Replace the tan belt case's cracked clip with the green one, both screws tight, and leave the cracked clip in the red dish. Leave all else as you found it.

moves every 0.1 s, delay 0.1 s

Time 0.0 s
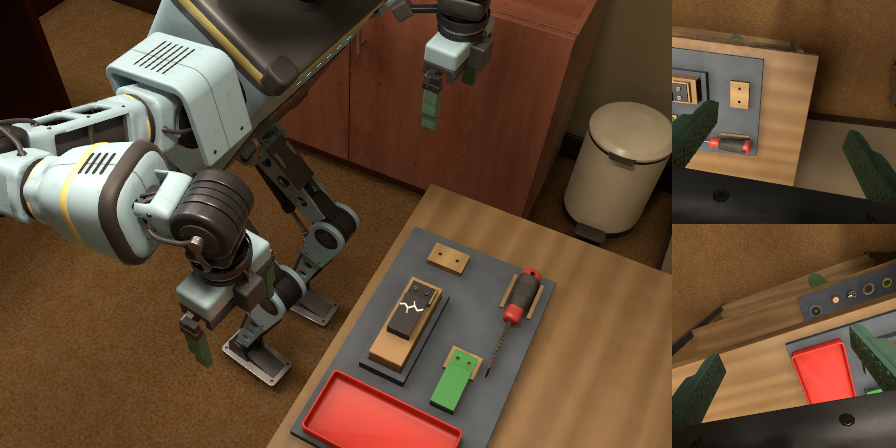C550 R465697370500600501557499582110e394654398 L539678454500600500557500582110e564641525

hold
B500499500
B501495501
B501490502
B502486504
B502482505
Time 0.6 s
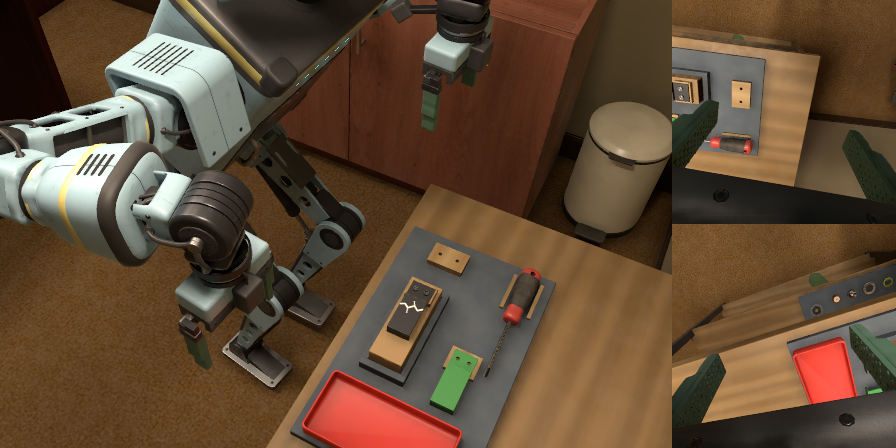C550 R465697369500600501557500582110e394654396 L539678453500600499556500583110e563641523

B503477505
B504474506
B504471507
B504468508
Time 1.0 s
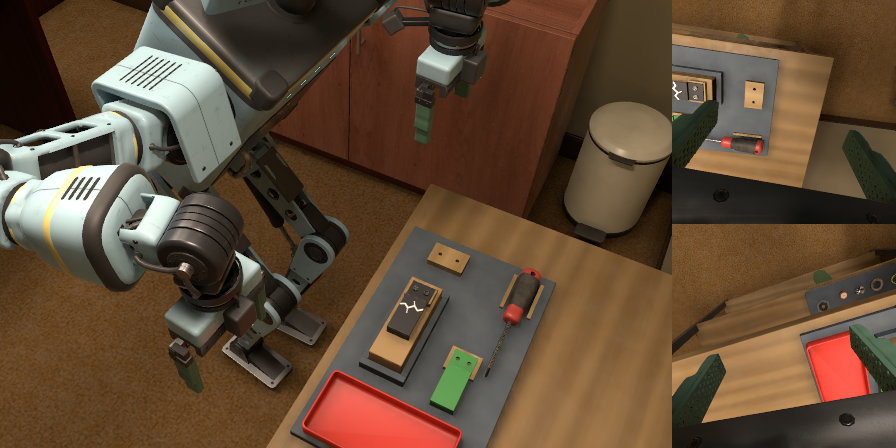C550 R463697360500600501556500583110e391654387 L535678446500600499555500583110e559641517

B504465508
B505464508
B505463509
B505463509
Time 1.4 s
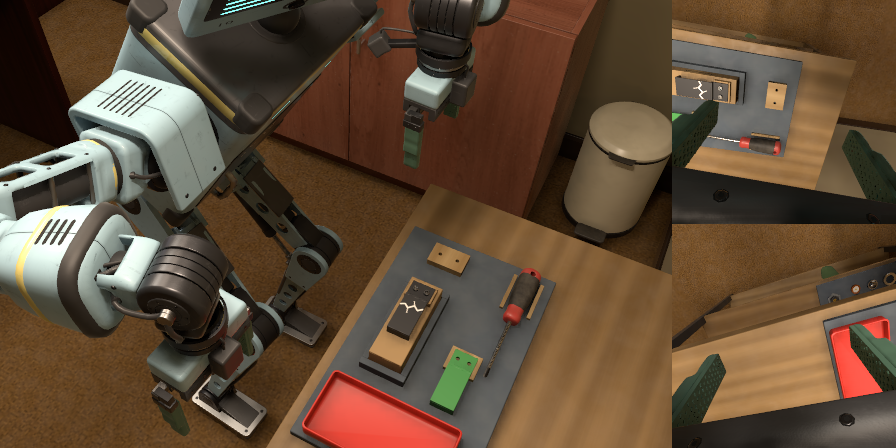C550 R460697347500600501553499585110e388654372 L530678434500600500553500585110e552641506

B505463509
B505464508
B505466508
B505468508
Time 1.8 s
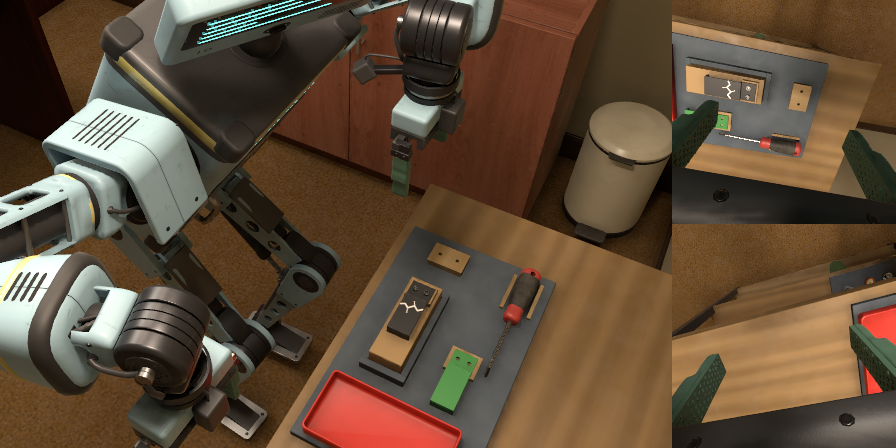C550 R457697332500600501551499586110e385654355 L525678421500600500551500586110e546641494

B504470508
B503473507
B503476505
B503480504
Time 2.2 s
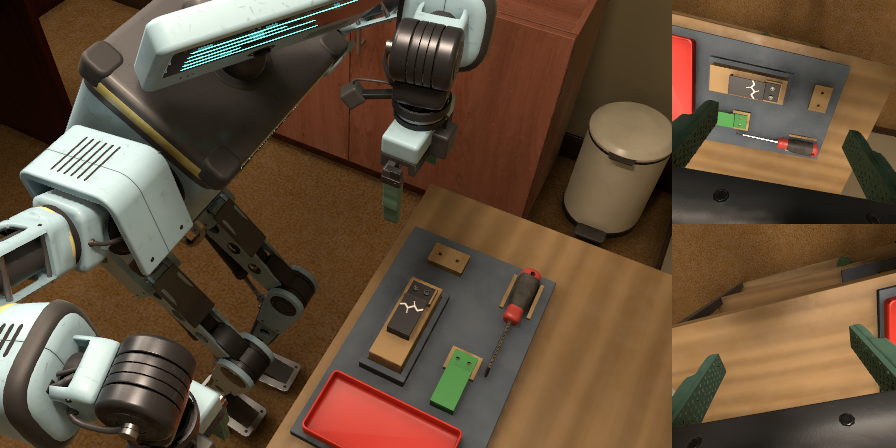C550 R456697320500600501549499587110e383654342 L522678411500600500549500587110e540641484

B502485504
B501489503
B501494501
hold
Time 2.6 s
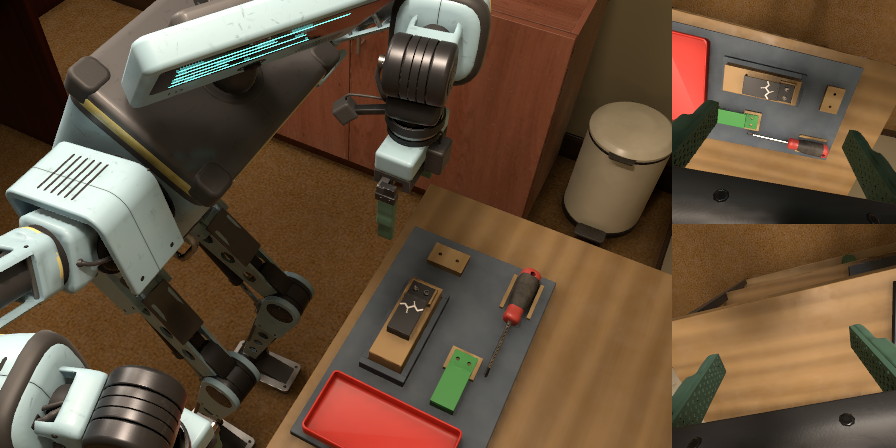C550 R455697314500600501548499588110e382654334 L520678405500600500548500588110e537641478

hold
hold
hold
hold
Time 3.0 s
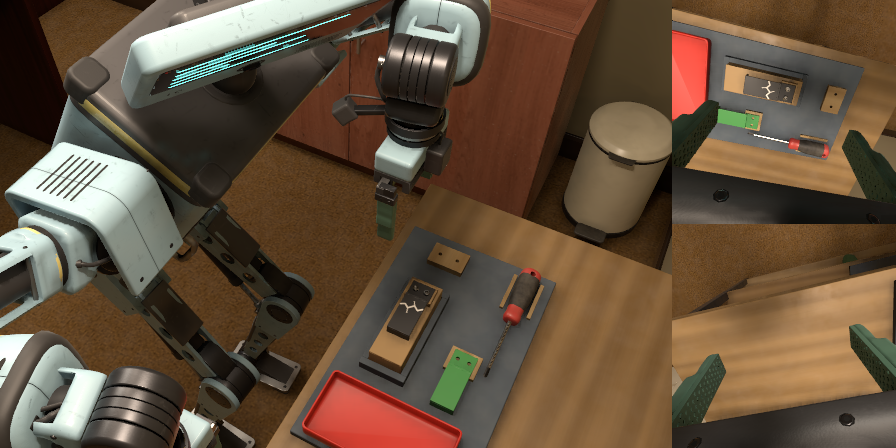C550 R455697314500600501548500588110e382654334 L520678405500600500548500588110e537641478

hold
hold
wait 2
R501501499500500499500
R503502498500501498500
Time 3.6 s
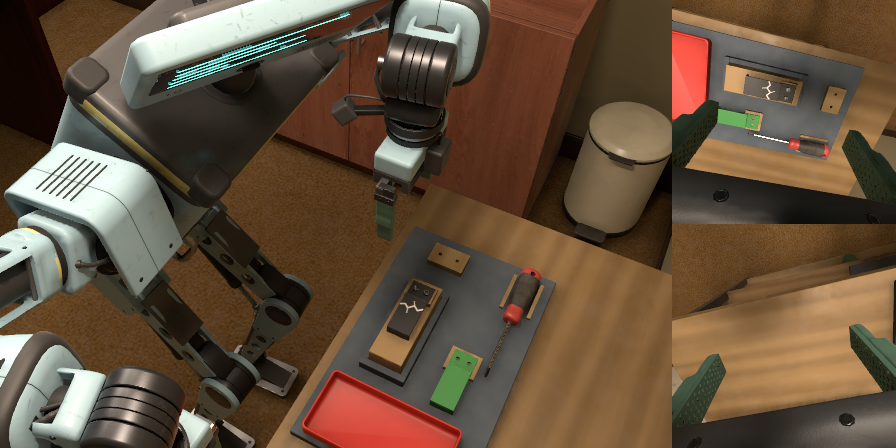C550 R455697314500600501548499588110e381654334 L520678405500600500548500588110e537641478

R504503498500501496500
R505504497499501495500e496505500
R507505496499501494500e496504500
R510505496499502492500e495507499
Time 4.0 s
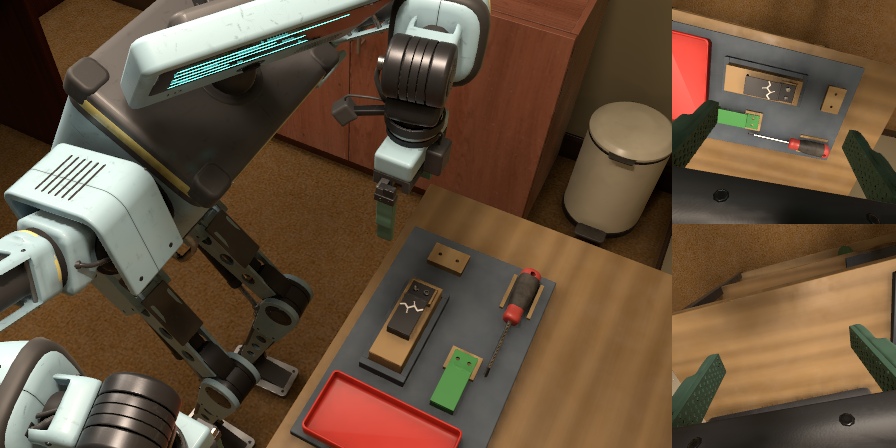C550 R456698313505600500549497587110e380656334 L520678405500600500548500588110e537641478

R512506496499502490500e494510499
R514506495499502489500e494511499
R516505494499502488500e495513498
R519505495499502487500e495515497
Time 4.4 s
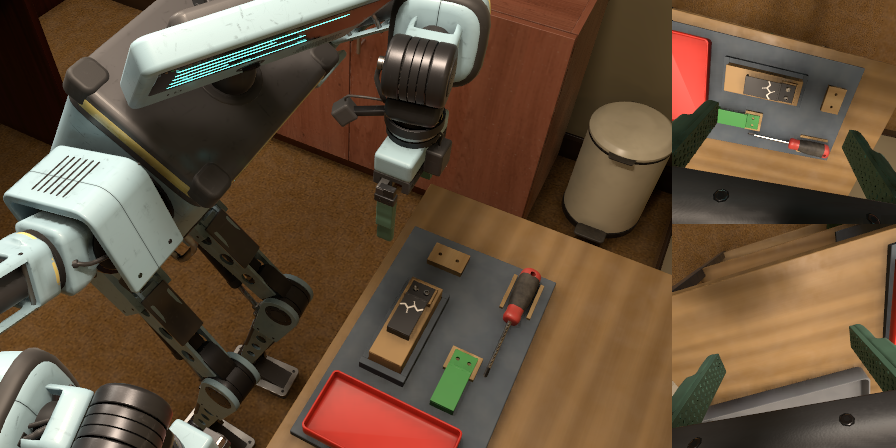C550 R461701311519598499551491586110e378660333 L520678405500600500548500588110e537641478

R521505495500502486500e497516496
R524504496500502484500
R527502497499502483500
R530499498499501482500
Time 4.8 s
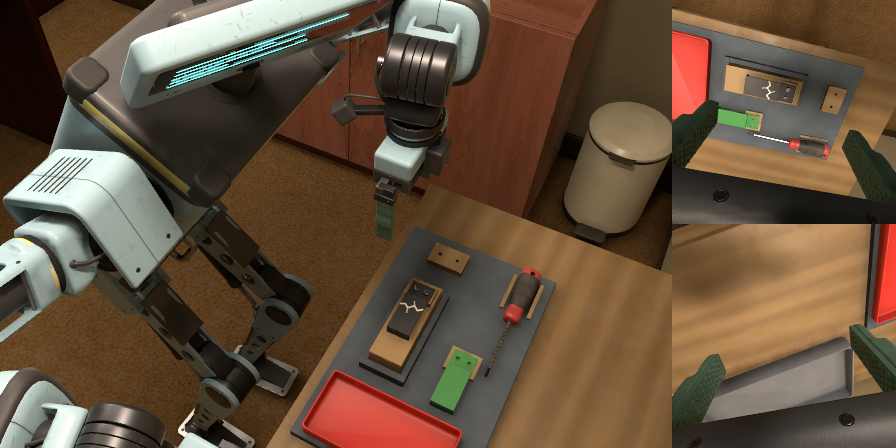C550 R471703309539592498551481584110e376667332 L520678405500600500548500588110e537641478

R533497500500501481500e501519495
R535494503500500480500e503522494
R538490506500499479500e504521494
R540486509500499478500e506518494
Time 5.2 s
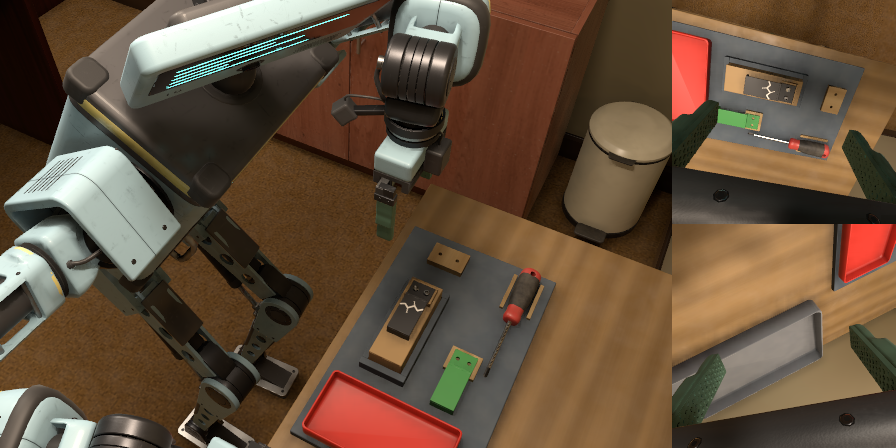C550 R485702309563577497544467584110e377676329 L520678405500600500548500588110e537641478

R540482512500498477500e509519492
R541477516501496476500
R541472520500495475500
R540468523498495474500e517515492
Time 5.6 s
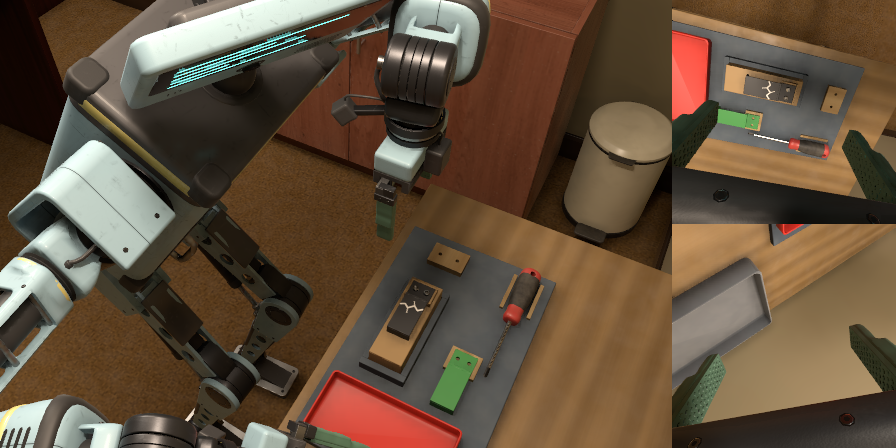C550 R503694315586552500527454584110e382684326 L520678405500600500548500588110e537641478

R539461525496494473500e521512492 Le500498500
R536455525492493472500e524510491
R532451524485493471500e526507491
R527449522478494470500e527505492
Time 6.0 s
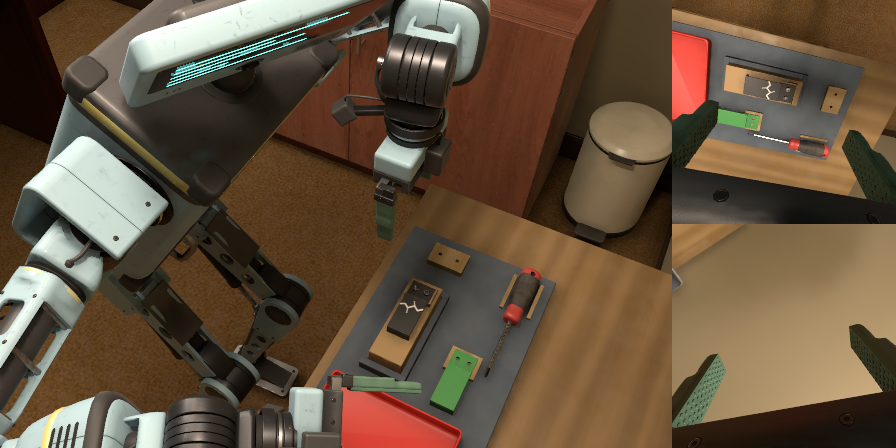C550 R520677326599514507500454589110e391690322 L520678405500600500548500588110e537641478

R521449520472496470500e527503494
R515454519468498471500e526503496
R510460520466500473500e523499496
R507468521465501475500e524499497
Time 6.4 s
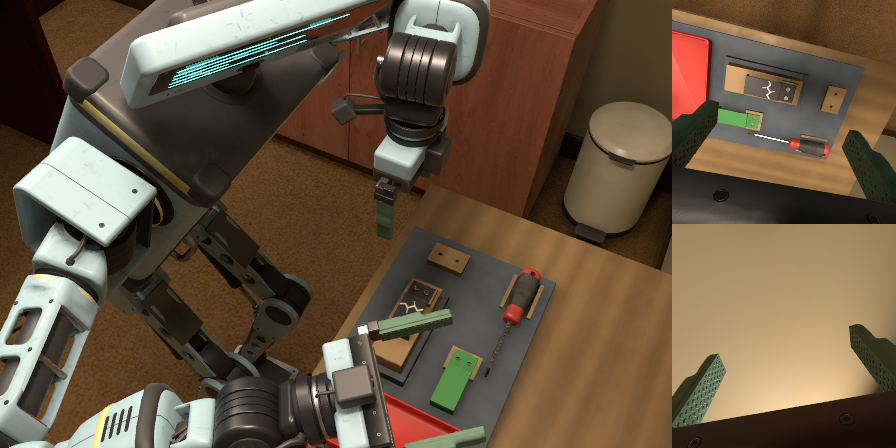C550 R529655335595475517481496598110e403692320 L520678405500600500548500588110e537641478

R504472524464502475500e523498498
R503480527463502476500e520498498
R502486531463501477500
R501493535463500478500
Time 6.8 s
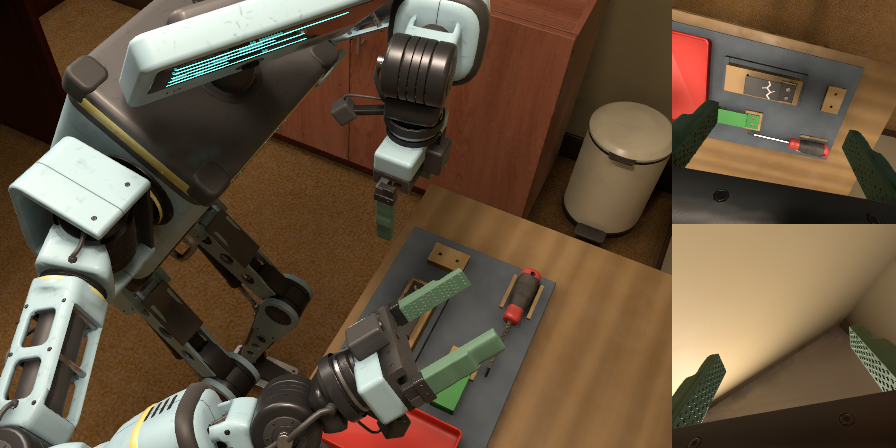C550 R531643346582454535493553585110e413690319 L520678405500600500548500588110e537641478

R500499537462499478500
R500508538462498479500
R501514538462497480500
R501521536462495481500
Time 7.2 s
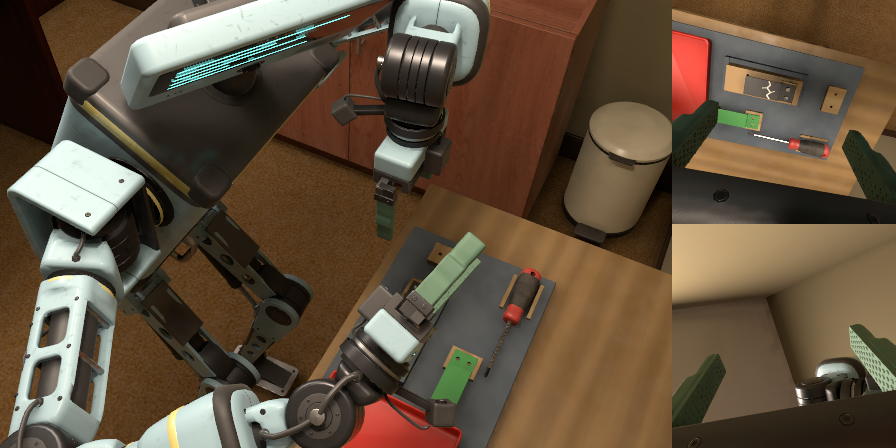C550 R531643362565457563517589543110e422688319 L520678405500600500548500588110e537641478

R501528533463494482500
R501532529464493483500e518486503
R501536524464492485500e518485504
R502539517464492487500
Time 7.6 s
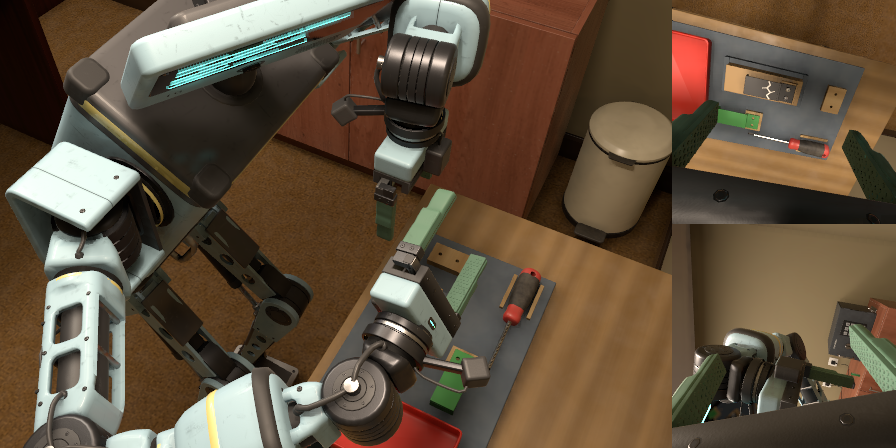C550 R531654377549483586542590494110e430684320 L520678405500600500548500588110e537641478

R502542511465491488500
R502543506466490490500
R501540500467490492500
R501539495467490494500
